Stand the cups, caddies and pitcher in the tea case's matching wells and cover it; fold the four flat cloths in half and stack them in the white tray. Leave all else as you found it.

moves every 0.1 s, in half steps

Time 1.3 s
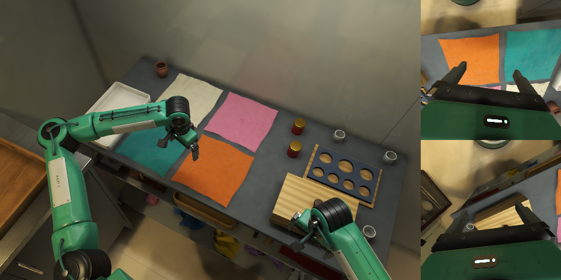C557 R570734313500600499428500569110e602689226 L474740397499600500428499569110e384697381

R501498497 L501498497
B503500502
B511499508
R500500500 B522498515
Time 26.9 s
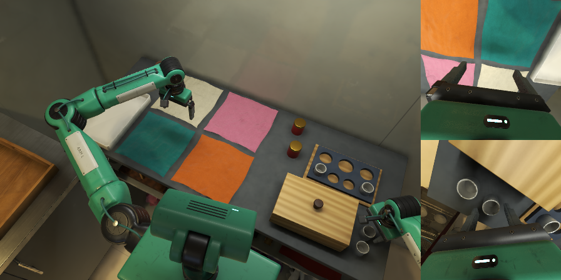C557 R637774331500600500472500596059e649711239 L467740439499600500412499547110e384697400

R497542499
R499524498
R499510498
hold
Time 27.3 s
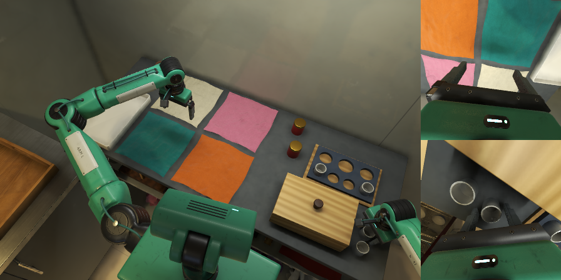C557 R637779331500600500472500596059e649712239 L467740439499600500412499547110e384697400

hold
hold
hold
hold
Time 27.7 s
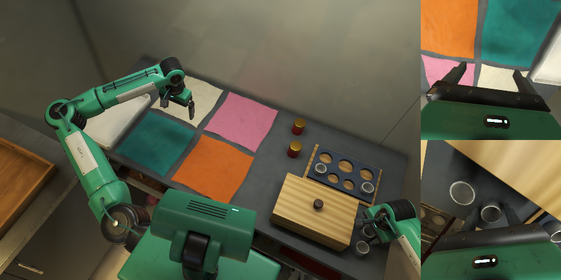C557 R637779331500600500472500596059e649712239 L467740439499600500412499547110e384697400

R498498501
hold
hold
hold
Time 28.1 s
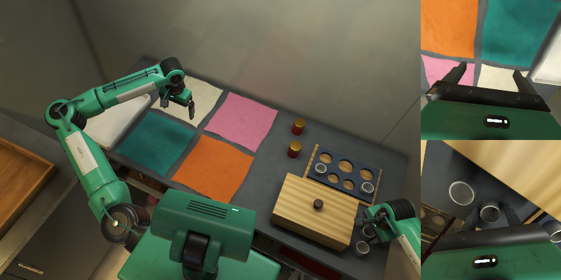C557 R637779332500600500472500596059e649712240 L467740439499600500412499547110e384697400

R499498498500500500493
hold
R499498498500500500493
hold
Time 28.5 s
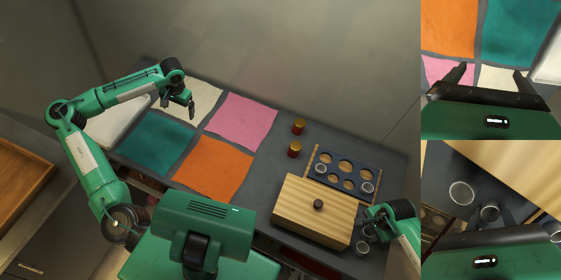C557 R637779332500600500472500596045e649712240 L467740439499600500412499547110e384697400

R499498498500500500493
hold
R500498500500500500493
Re503494505
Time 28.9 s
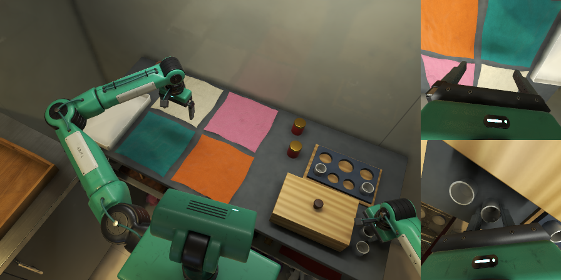C557 R637779332500600500472500596041e649712240 L467740439499600500412499547110e384697400

hold
R499498498500500500504
hold
hold
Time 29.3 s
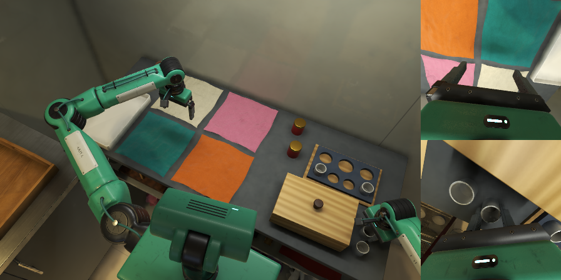C557 R637779332500600500472500596041e649711240 L467740439499600500412499547110e384697400

hold
hold
R499488498
R499476498
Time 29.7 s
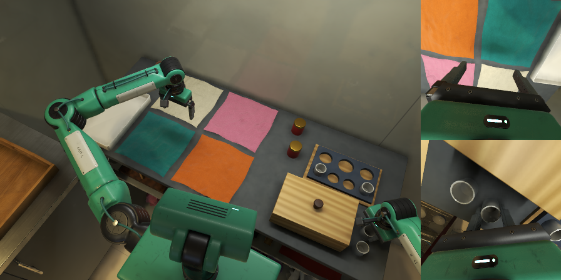C557 R637777332500600500472500596041e649711240 L467740439499600500412499547110e384697400

R499458498
R499442498
R497428499
R497420502
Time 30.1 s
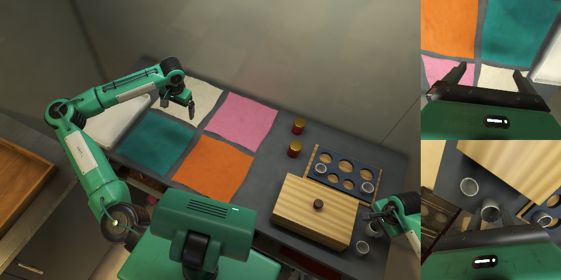C557 R637764332500600500472500596041e649709239 L467740439499600500412499547110e384697400

R491426520
R485440541e507474554
R480464561
R475484571
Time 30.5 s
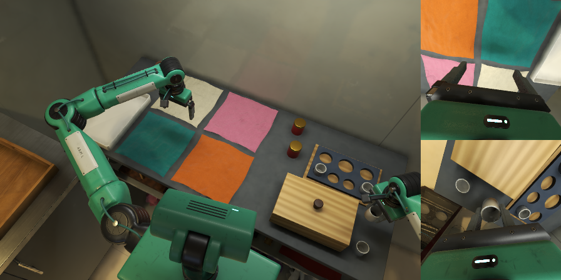C557 R634753343500600499472500596041e650705249 L467740439499600500412499547110e384697400

R472496577
R473498579
R472498577
R473498576
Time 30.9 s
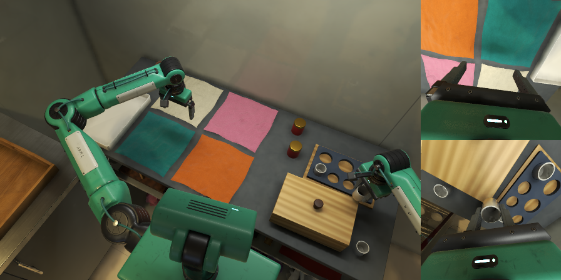C557 R628753361500600499472500596041e650703268 L467740439499600500412499547110e384697400

R473498576
R472500575e484490582
R473502576e480488580
R476508573e478498576
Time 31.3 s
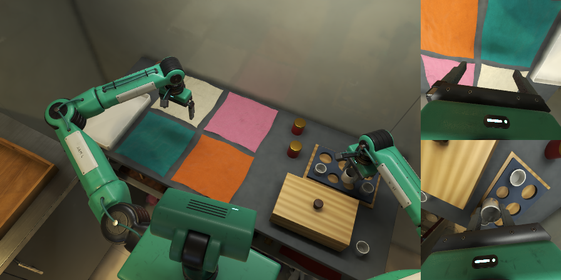C557 R622754378500600499472500596041e647700286 L466740439499600500412499547110e384697400

R480528561
R484550544
R492560521
R498558504
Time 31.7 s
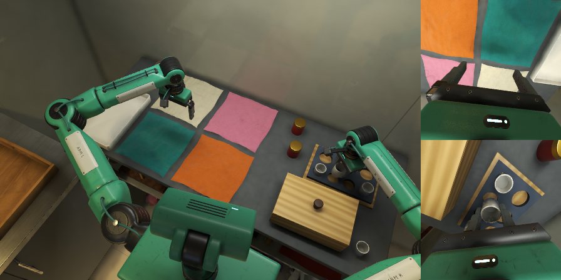C557 R619765386500600500472500596041e643705296 L466740439499600500412499547110e384697400

R501542497
R501524497
R499508498
hold
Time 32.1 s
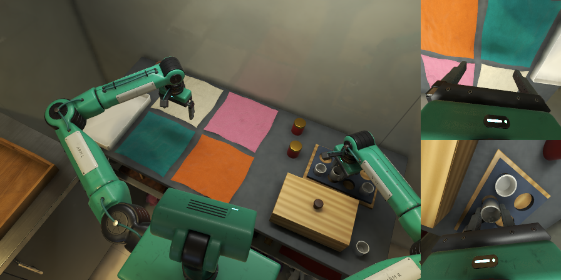C557 R619770386500600500472500596041e644708296 L466740439499600500412499547110e384697400

hold
R501498497
hold
hold
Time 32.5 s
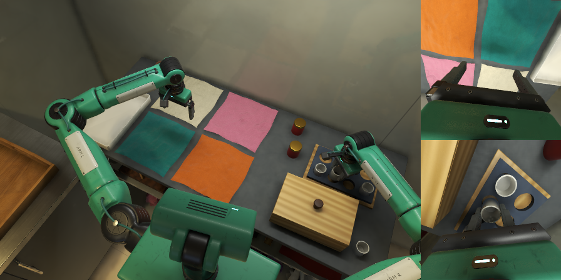C557 R619770386500600500471500596041e644708296 L466740439499600500412499547110e384697400

hold
R501498497
hold
hold
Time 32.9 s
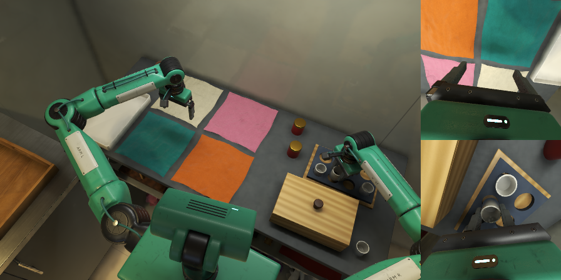C557 R620770386500600500472500596041e644708296 L466740439499600500412499547110e384697400

hold
R500500496
hold
R498502497
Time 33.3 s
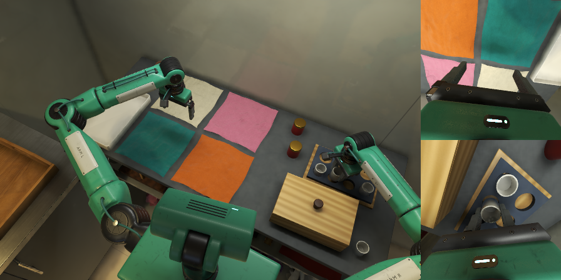C557 R620770386500600500472500596041e644708296 L466740439499600500412499547110e384697400

R498502497
R498502497
hold
R499500498
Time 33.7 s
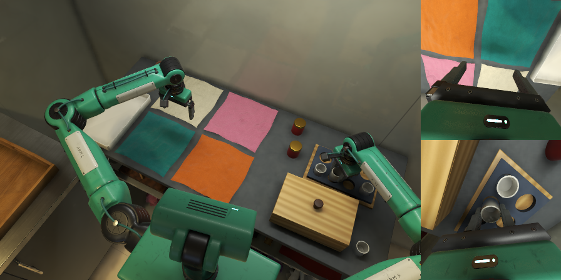C557 R619771386500600500472500596041e644708296 L466740439499600500412499547110e384697400

hold
hold
hold
hold
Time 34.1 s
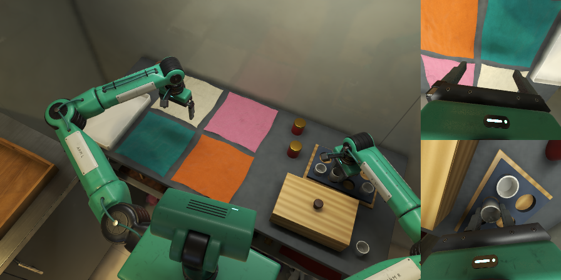C557 R619771386500600500472500596041e644708296 L466740439499600500412499547110e384697400

R499500498
R499506498
R501510497
R501510497
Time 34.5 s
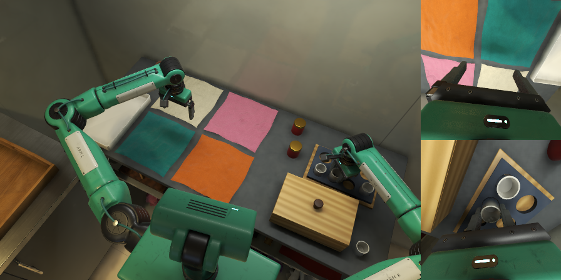C557 R619773386500600500472500596041e644709296 L466740439499600500412499547110e384697400

R499510498
R499510498
R501510497
R501506497
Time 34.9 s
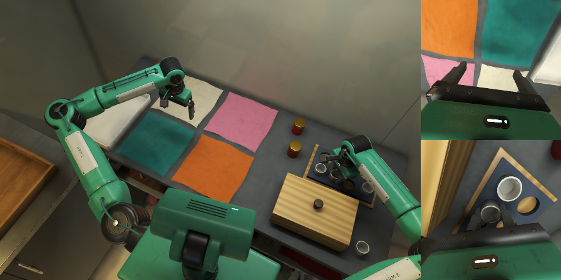C557 R619776386500600500472500596041e644710296 L466740439499600500412499547110e384697400

R501504497
hold
hold
R499500498
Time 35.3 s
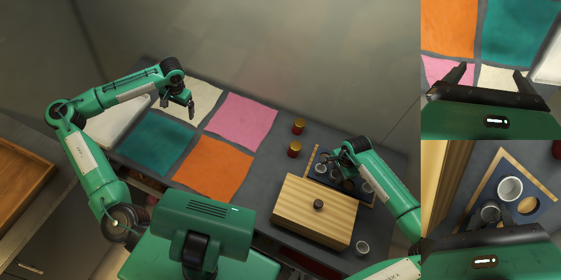C557 R619776386500600500472500596041e644710296 L466740439499600500412499547110e384697400

hold
R499500498500500500516
R499498498
hold
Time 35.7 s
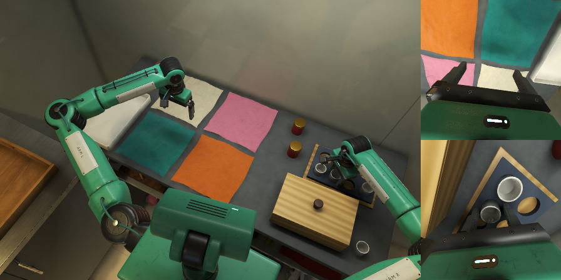C557 R619776386500600500472500596057e644710296 L466740439499600500412499547110e384697400

R501496497
R501496497
hold
hold
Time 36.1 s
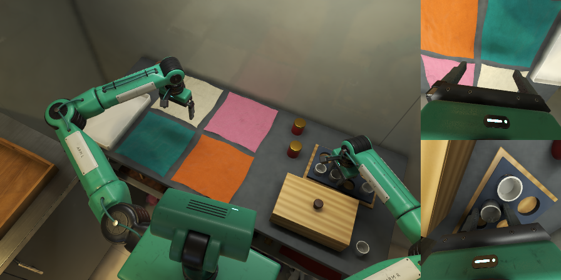C557 R619776386500600500472500596057e644710296 L466740439499600500412499547110e384697400

hold
R499488498
R499476498
R499458498
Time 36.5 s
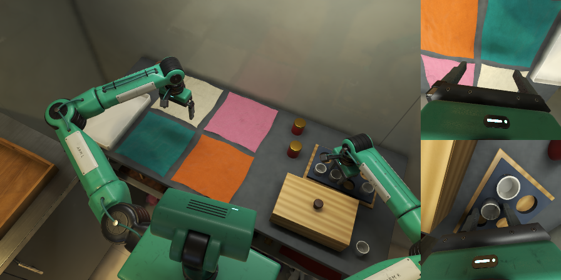C557 R619772386500600500472500596057e644709296 L466740439499600500412499547110e384697400

R500442496
R501428483e503468489
R504428467e506464475
R508450447
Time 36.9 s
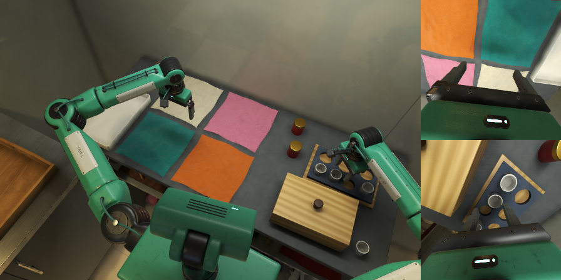C557 R620758381500600500471500596057e645702292 L466740439499600500412499547110e384697400

R510478427
R511492417
R512498414
R512498414
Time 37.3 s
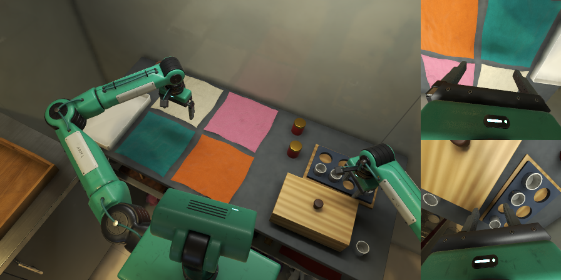C557 R622756363500600500472500596057e649703276 L467740439499600500412499547110e384697400

R512498414
R512500414
R511500412
R511500412
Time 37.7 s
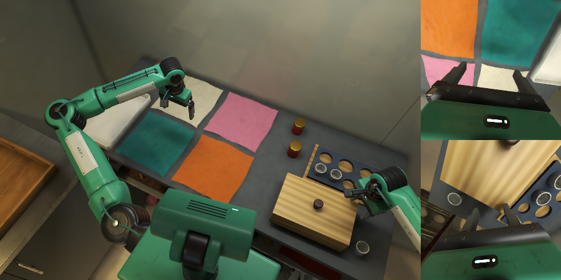C557 R625756344500600500471500596057e650705256 L467740439499600500412499547110e384697400

R512500414e494502415
R510498415
R508500416
R509514422
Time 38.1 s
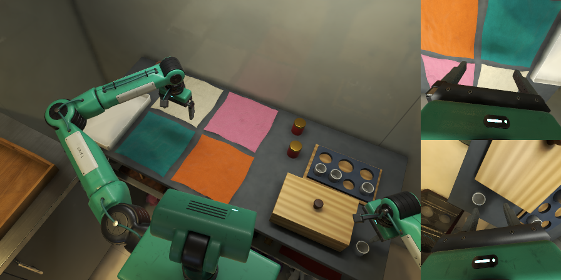C557 R627757325500600501472499596057e648707236 L467740439499600500412499547110e384697400

R509530434
R506554459
R501574483
R500574496
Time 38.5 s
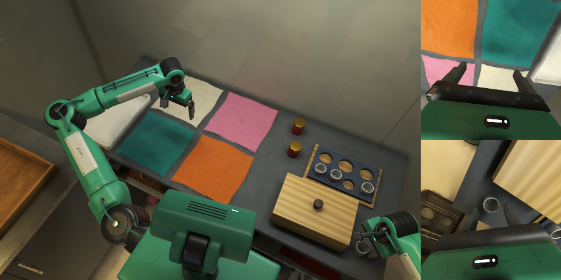C557 R628770318500600500472500596057e645711226 L467740439499600500412499547110e384697400

R499562498
R499542498
R499524498
R499510498
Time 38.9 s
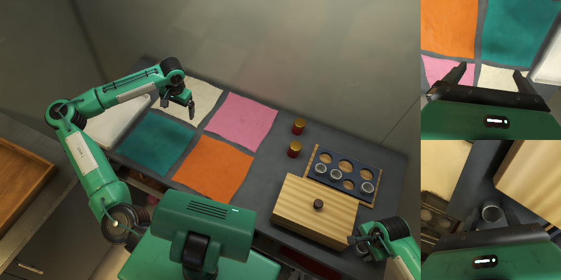C557 R628779318500600500472500596057e645712227 L467740439499600500412499547110e384697400

hold
hold
hold
hold
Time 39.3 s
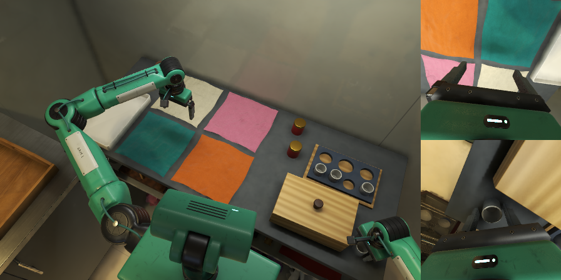C557 R628779318500600500472500596057e645712227 L467740439499600500412499547110e384697400

hold
R498496501
hold
hold
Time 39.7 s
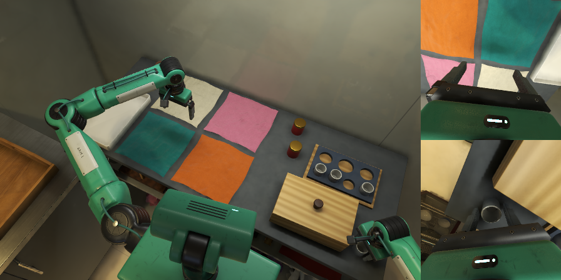C557 R628779318500600500472500596057e645712227 L467740439499600500412499547110e384697400

hold
R497500499500500500493
hold
R499498498500500500493
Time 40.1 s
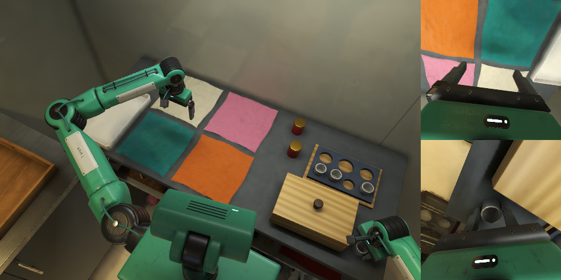C557 R628779318500600500472500596045e646712227 L467740439499600500412499547110e384697400

hold
R499498498500500500493
hold
R499498498500500500493
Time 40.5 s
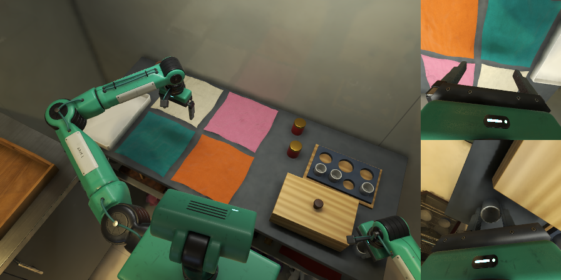C557 R628779318500600500472500596041e645712227 L467740439499600500412499547110e384697400

hold
hold
R499498498502500499504
hold
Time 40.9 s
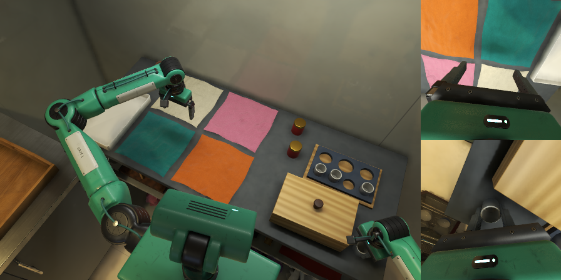C557 R628779318500600500472500596041e645712227 L467740439499600500412499547110e384697400

hold
hold
hold
hold
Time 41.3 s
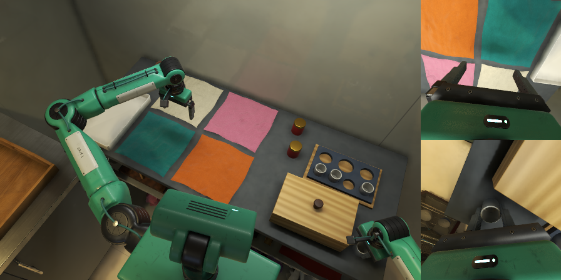C557 R628779318500600500472500596041e645712227 L467740439499600500412499547110e384697400

R500490500
R499478498
R499460498
R499444498
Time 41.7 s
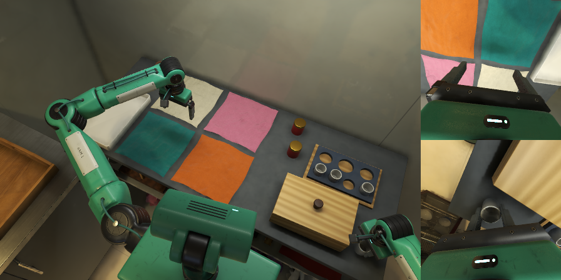C557 R628772318500600501472499596041e645712226 L467740439499600500412499547110e384697400

R499428498
R498420501
R499424514e506482526
R501436532e512474544
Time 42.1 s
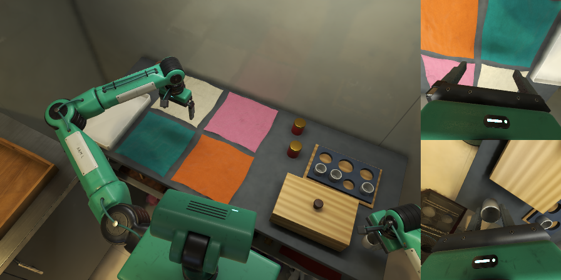C557 R628756321500600501472499596041e646709228 L467739439499600500412499547110e384697400

R503460552e516478562
R503484568
R504496577
R504498581
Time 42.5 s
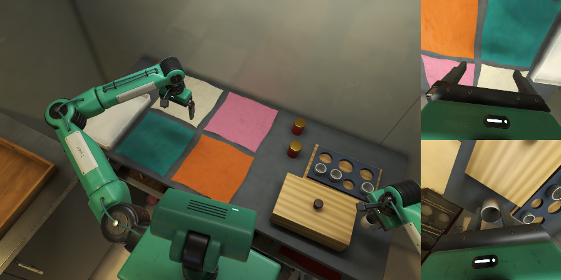C557 R629753336500600500472500596041e649705243 L467740439499600500412499547110e384697400

R504498581
R506498580
R505496579e500488582
R503496580e495482582
